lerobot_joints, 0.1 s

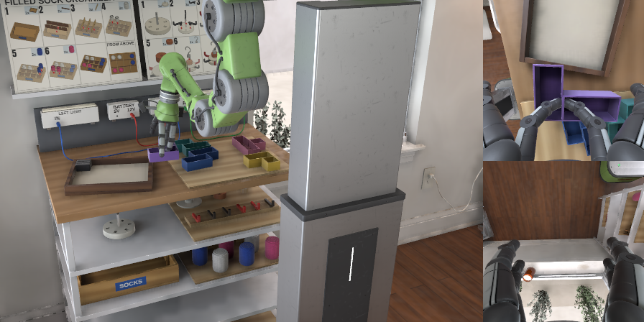R joints 43 69 -17 52 133 131 0, 536 -615 1047, 0 0 -100, 0 100 0, 126, tips 18 -74 147, 18 74 147, -18 74 147, -18 -74 147. L joints 3 -14 54 68 120 133 -63, 487 265 942, 3 19 -98, 99 -13 0, 126, tips 18 98 131, 18 -104 128, -18 -8 146, -18 7 146. Torso joints 813. Base. Camera -1079 690 1591, 84 -37 -40, -40 -91 1
{"right_j1.pos": 42.6, "right_j2.pos": 69.0, "right_j3.pos": -17.4, "right_j4.pos": 52.2, "right_j5.pos": 132.6, "right_j6.pos": 130.7, "right_j7.pos": 0.0, "right_grip.pos": 100, "right_thumb_x.pos": 18.4, "right_thumb_y.pos": -73.8, "right_thumb_z.pos": 146.7, "right_index_x.pos": 18.4, "right_index_y.pos": 73.6, "right_index_z.pos": 146.7, "right_middle_x.pos": -18.4, "right_middle_y.pos": 73.6, "right_middle_z.pos": 146.7, "right_ring_x.pos": -18.4, "right_ring_y.pos": -73.6, "right_ring_z.pos": 146.7, "left_j1.pos": 3.0, "left_j2.pos": -14.0, "left_j3.pos": 54.1, "left_j4.pos": 67.6, "left_j5.pos": 119.9, "left_j6.pos": 132.8, "left_j7.pos": -62.6, "left_grip.pos": 100, "left_thumb_x.pos": 18.4, "left_thumb_y.pos": 98.3, "left_thumb_z.pos": 130.7, "left_index_x.pos": 18.4, "left_index_y.pos": -103.6, "left_index_z.pos": 127.9, "left_middle_x.pos": -18.4, "left_middle_y.pos": -7.6, "left_middle_z.pos": 145.8, "left_ring_x.pos": -18.4, "left_ring_y.pos": 6.9, "left_ring_z.pos": 145.7, "t1.pos": 813.4, "forward.pos": 0.0, "left.pos": 0.0, "turn_left.pos": 0.0}

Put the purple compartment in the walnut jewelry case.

{"right_j1.pos": 42.6, "right_j2.pos": 69.0, "right_j3.pos": -17.4, "right_j4.pos": 52.2, "right_j5.pos": 132.6, "right_j6.pos": 130.7, "right_j7.pos": 0.0, "right_grip.pos": 100, "right_thumb_x.pos": 18.4, "right_thumb_y.pos": -73.8, "right_thumb_z.pos": 146.7, "right_index_x.pos": 18.4, "right_index_y.pos": 73.6, "right_index_z.pos": 146.7, "right_middle_x.pos": -18.4, "right_middle_y.pos": 73.6, "right_middle_z.pos": 146.7, "right_ring_x.pos": -18.4, "right_ring_y.pos": -73.6, "right_ring_z.pos": 146.7, "left_j1.pos": 4.4, "left_j2.pos": -9.9, "left_j3.pos": 52.4, "left_j4.pos": 64.8, "left_j5.pos": 118.0, "left_j6.pos": 134.9, "left_j7.pos": -55.6, "left_grip.pos": 100, "left_thumb_x.pos": 18.4, "left_thumb_y.pos": 98.4, "left_thumb_z.pos": 130.7, "left_index_x.pos": 18.4, "left_index_y.pos": -103.8, "left_index_z.pos": 127.7, "left_middle_x.pos": -18.4, "left_middle_y.pos": 10.2, "left_middle_z.pos": 136.9, "left_ring_x.pos": -18.4, "left_ring_y.pos": -10.9, "left_ring_z.pos": 136.7, "t1.pos": 813.4, "forward.pos": 0.2, "left.pos": -0.1, "turn_left.pos": 0.0}
